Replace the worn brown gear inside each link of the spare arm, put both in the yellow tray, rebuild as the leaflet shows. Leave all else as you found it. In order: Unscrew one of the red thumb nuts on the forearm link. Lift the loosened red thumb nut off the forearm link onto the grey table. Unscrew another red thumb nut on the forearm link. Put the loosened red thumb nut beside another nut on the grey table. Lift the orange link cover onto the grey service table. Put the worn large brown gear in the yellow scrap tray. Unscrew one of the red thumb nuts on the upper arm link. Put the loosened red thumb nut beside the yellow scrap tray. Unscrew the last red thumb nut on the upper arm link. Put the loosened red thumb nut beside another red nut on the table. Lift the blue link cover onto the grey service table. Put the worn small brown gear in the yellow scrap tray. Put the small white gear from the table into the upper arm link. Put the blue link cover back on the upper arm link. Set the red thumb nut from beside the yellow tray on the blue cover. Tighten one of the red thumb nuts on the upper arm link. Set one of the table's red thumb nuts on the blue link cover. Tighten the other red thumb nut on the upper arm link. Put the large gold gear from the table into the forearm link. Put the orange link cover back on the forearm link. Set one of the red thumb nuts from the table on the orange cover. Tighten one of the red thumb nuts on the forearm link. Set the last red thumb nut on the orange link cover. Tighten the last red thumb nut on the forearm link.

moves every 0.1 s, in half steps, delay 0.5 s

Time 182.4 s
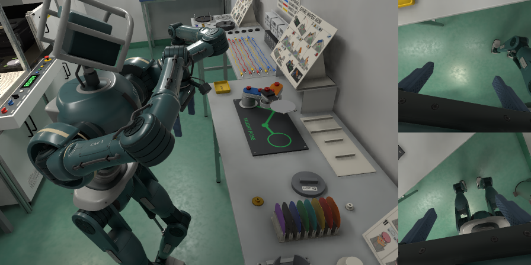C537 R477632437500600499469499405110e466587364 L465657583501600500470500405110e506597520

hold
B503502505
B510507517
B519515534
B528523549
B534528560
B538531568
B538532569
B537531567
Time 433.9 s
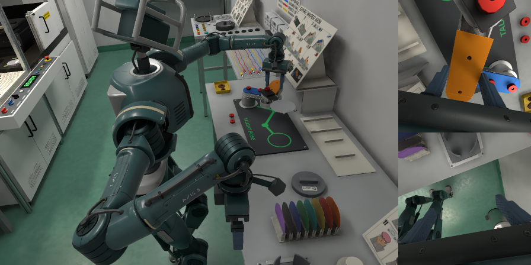C537 R508646354500600500497500400110e442620332 L572670557500600500413500549055e502623584

hold
L500502500
L500506500
L500506500
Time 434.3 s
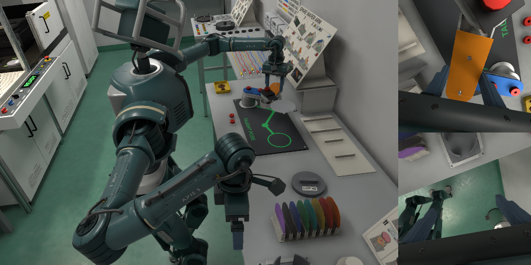C537 R508646354500600500497500400110e442620332 L572673557500600500413500549055e502624585

L500504500500500500513
L500502500499500501500
L500502500
hold
L500496500
L500480500
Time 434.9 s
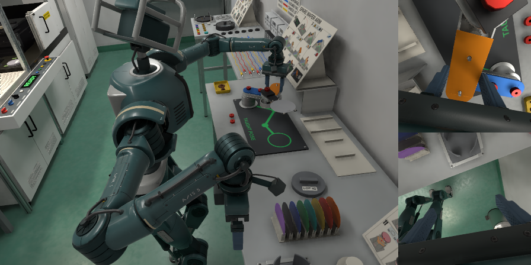C537 R508646354500600500497500400110e442620332 L572674557500600500413500549055e502625585

L494462500
L467448502500496500500
L436444505500492500500
L407472509500490500500
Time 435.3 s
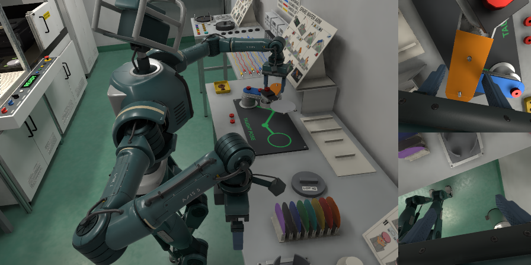C537 R508646354500600500497500400110e442620332 L572674557500600500413500549068e502625584

L390510509500490500500
L388542508500492503500
L394562508500492503468
L402580508499490501500
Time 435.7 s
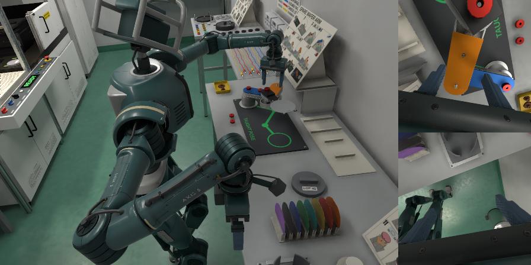C537 R508647354500600500497500400110e442620332 L568666557500600500412500547068e500623586

L411588508500490500500
L419592505499490501500
L428590505499490501500
L451570505
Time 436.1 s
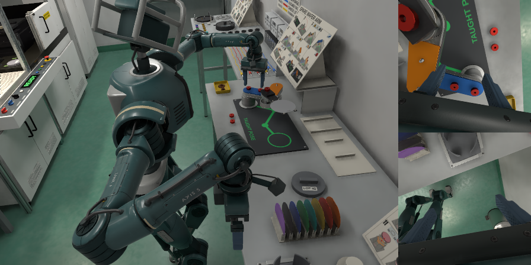C537 R508646354500600500497500400110e442620332 L546669559500600500409500542068e483622596

L473548502500498500500
L489526500
hold
hold
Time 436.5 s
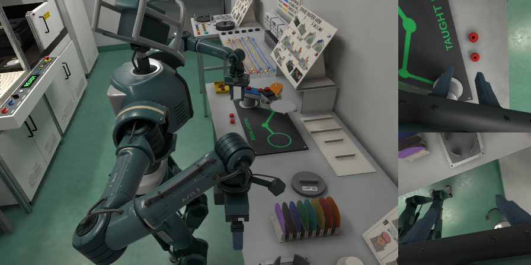C537 R508646354500600500497500400110e442620332 L527688560500600500406500534037e466622601

hold
L500520500501498501497
L500542497
L500556497500500500500
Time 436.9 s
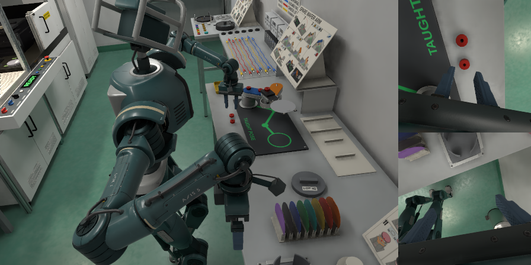C537 R508646354500600500497500400110e442620332 L522697561500600500406500533036e461622601

L501554499
L499538501
L500518500500500500477
hold
hold
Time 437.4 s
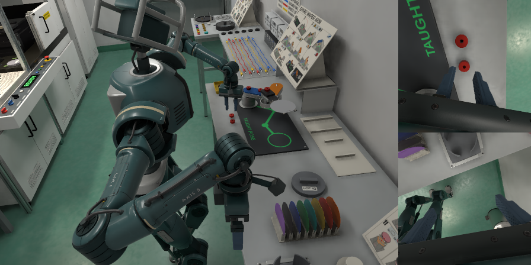C537 R508646354500600500497500400110e442620332 L522702561499600500405499532033e463623601

hold
L500498500
L500484500
L503464500500498500500
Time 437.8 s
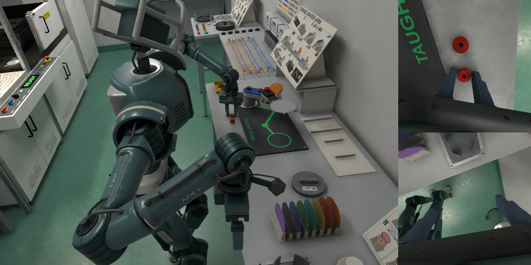C537 R508646354500600500497500400110e442620332 L522710561499600500405499532024e465625601

L516434501500486500500
L531414503500470500500
L550404504500452500500
L561408504500442500500e537494497
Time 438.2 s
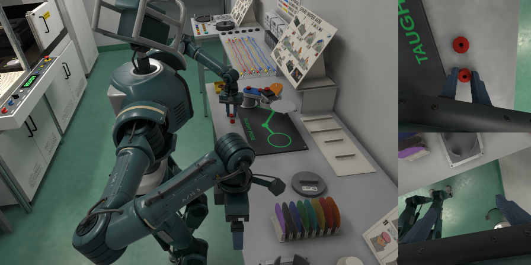C537 R508646354500600500497500400110e442620332 L522709561499600500405499532023e465625600

L572412504500442500500e552494490
L578418507500444500500
L585424508500446500500
L592434506500446500500
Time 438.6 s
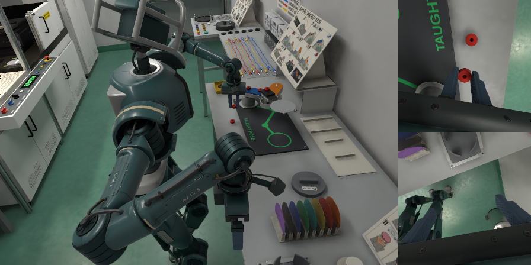C537 R508646354500600500497500400110e442620332 L525697561500600500402500521023e464623601

L600446506500446500500
L605458508500446500500
L605470508501448501500e583486453
L602480508501452499500e580486447
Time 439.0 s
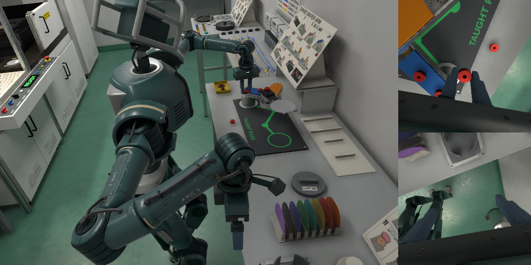C537 R508646354500600500497500400110e441619332 L542676562500600500403500475023e474622599

L579490508501464499500
L552498507501478499500
L524500504501490499500
hold
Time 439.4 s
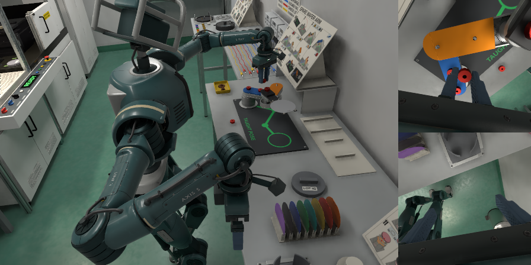C537 R508646354500600500497500400110e441619332 L563664564499600499421499439023e491622592

L501502501
hold
L500504500500498500500
L496512504501490499500
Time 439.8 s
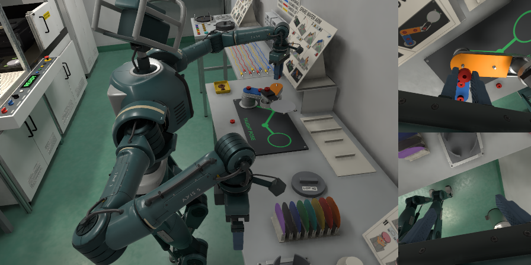C537 R508646354500600500497500400110e441620332 L578662565499600500437499422023e505620582

L493524507501482499500
L493530507500484500500
L497528503
L499524501
L500518500
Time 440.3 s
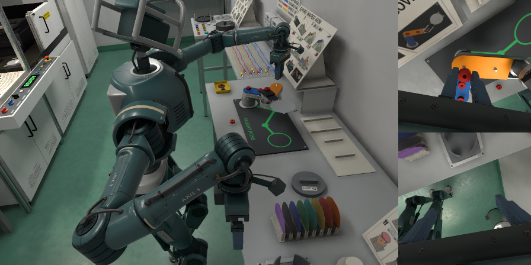C537 R508646354500600500497500400110e441620332 L578662565499600500438500422023e506620581

L500514500
L500512500500506500500
L499512501500544500500
L499504501500586500500
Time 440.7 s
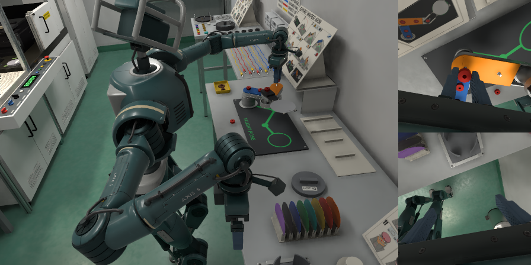C537 R508646354500600500497500400110e441620332 L577668566500600500446500416023e504622583

L500502503500608500500
L500502503500612500500
L500502503501612499500
L500502503501612499500
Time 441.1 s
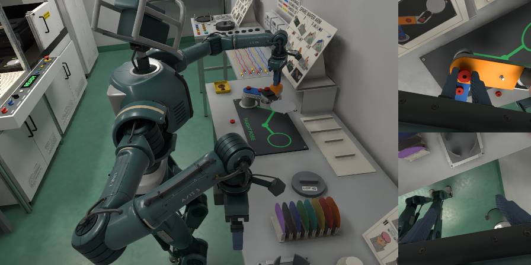C537 R508646354500600500497500400110e441620332 L577671566500600500445500417023e504623583

L500502503500612500500
L501502501500612500500
L501502501501610499500
L501502501500612497500
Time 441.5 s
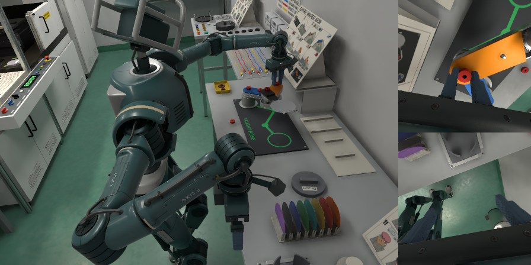C537 R508647354500600500497500400110e441620332 L577672566500600500404500472023e504624583

L501502501499612499500e497490503
L501502501499612499500
L501502501499610499500
L501502501499612499500
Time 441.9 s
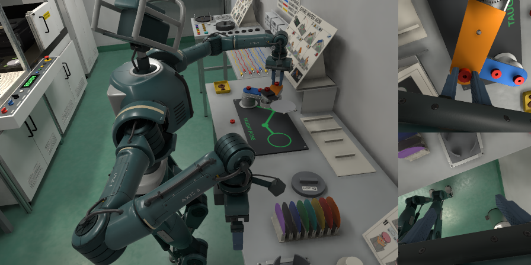C537 R508647354500600500497500400110e441620332 L577672566499600500409499542023e504624583

L501502501499612499500
L500502500499612499500
L500502500499610499500
L500502500499610499500
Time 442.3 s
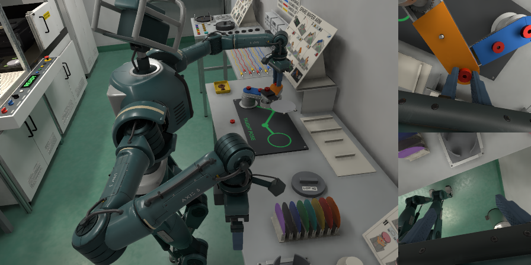C537 R507647354500600500497500400110e442620332 L577672566500600500479500598023e504622583

L500502500500610500500
L500502500500612500500
L500502500499612499500
L500502500499612499500
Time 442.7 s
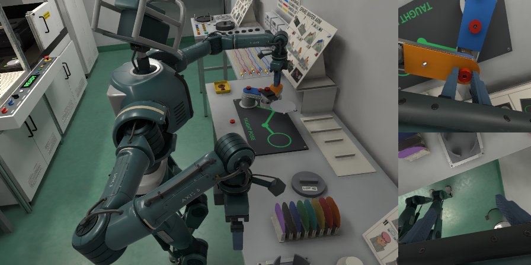C537 R508646354500600500497500400110e442620332 L577672566500600500557500582023e504622583

L500502500500610500500
L500502500501610499500
L500502500500612497500e496490504
L500502500499612499500
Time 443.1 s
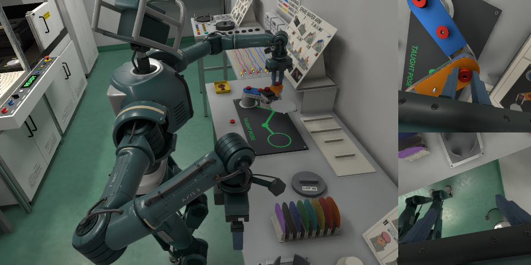C537 R508646354500600500497500400110e442620332 L577672566500600500599500515023e504622583

L499502501500610500500
L499502501500604500500
L499502501500566500500
L499502501500526500500
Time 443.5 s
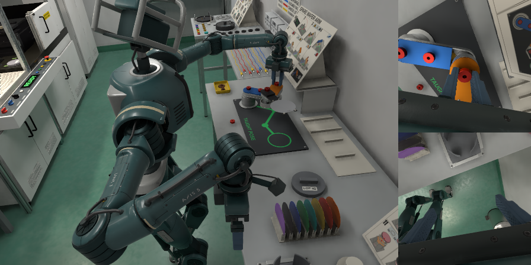C537 R508646354500600500497500400110e442620332 L577672566500600500579501438023e504623583

hold
hold
L500502500500498500510
L500502500499498501508
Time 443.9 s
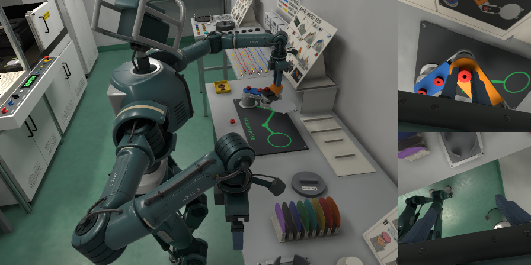C537 R508647354500600500497500400110e441619332 L577672566500600500510500401023e504621583

hold
L500500500499500499500
L500500500499492499500
L500500500500454500500
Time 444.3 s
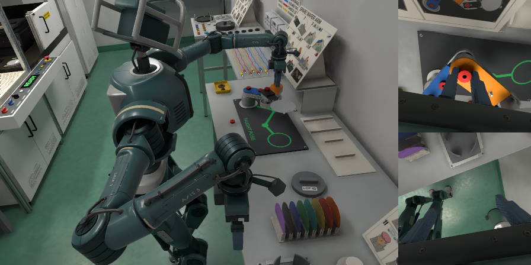C537 R508647354500600500497500400110e441619332 L577672566500600501498501400023e504621583

L500498500500414500500
L500500500500392500500
L500500500500390500500
L500500500501390501500
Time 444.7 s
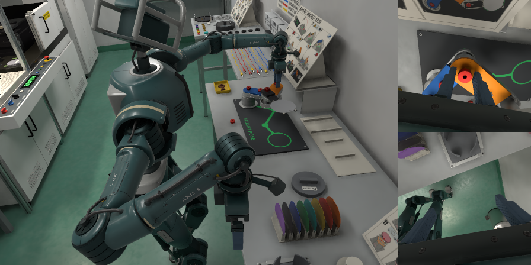C537 R508646354500600500497500400110e441619332 L577672566499600500499500400031e504622583

L500498500499390501500
L500500500499388501500
L500500500500388500500
L500500500500388500500
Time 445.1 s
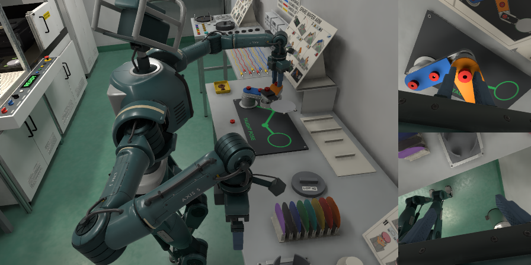C537 R508646354500600500497500400110e441619332 L577672566500600500549500413031e504622583

L500500500500388500500
L500500500500390500500e499496501
L500500500500388500500
L500498500500390500500
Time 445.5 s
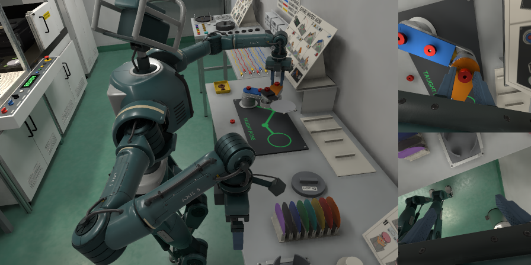C537 R508646354500600500497500400110e441619332 L577672566500600500597500476031e504622583

L500500500499390501500
L500500500499390501500
L500500500501390501500
L500500500501388501500
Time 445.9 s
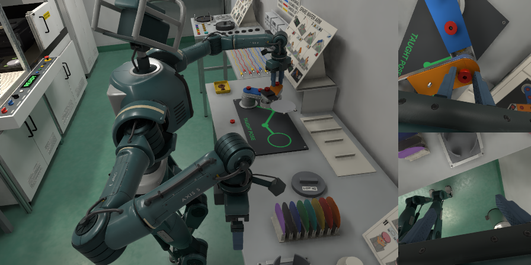C537 R508646354500600500497500400110e441619332 L577672566500600500589500546031e504623583

L501500499500390500500
L500500500500388500500
L500500500500388500500
L500500500500390500500e499494501
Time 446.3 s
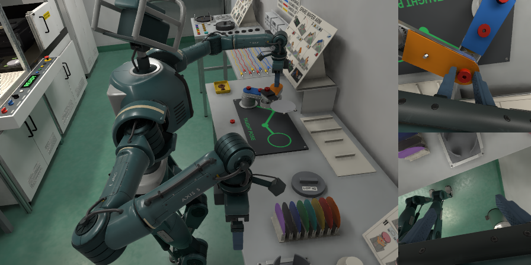C537 R508646354500600500497500400110e441619332 L577672566500600500527500596031e504623583

L500500500499388501500
L500498500499388501500
L500500500500390500500
L500500500501392501500
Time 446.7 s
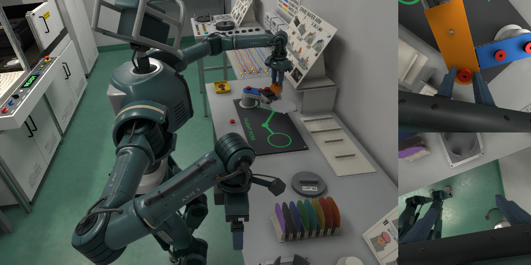C537 R508646354500600500497500400110e441619332 L577672566500600500439500580031e504624583

L500500500500390500500
L500500500500390500500
L500500500499396501500
L500500500499434501500
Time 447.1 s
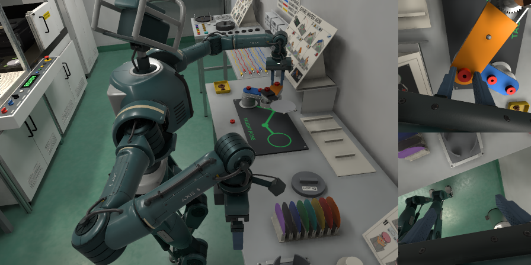C537 R508646354500600500497500400110e441619332 L577672566500600500402500520031e504623583

hold
hold
L500500500500500500479
hold
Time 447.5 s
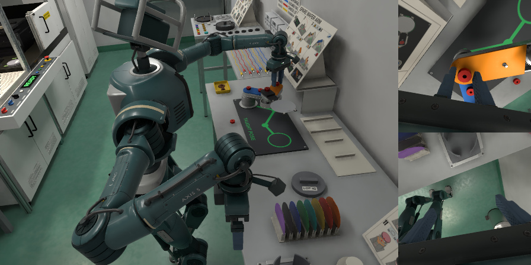C537 R508646354500600500497500400110e441619332 L577672566500600501424501435031e504624583

hold
hold
L501500501500508500500
L501500501500546500500
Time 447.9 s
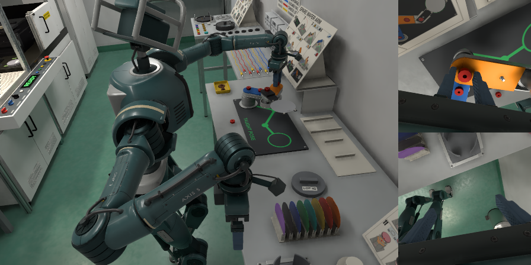C537 R508646354500600500497500400110e441619332 L577672566500600500446500416031e504624583

L501500501500586500500
L500500500501606499500
L500500500501612499500
L500500500501612499500
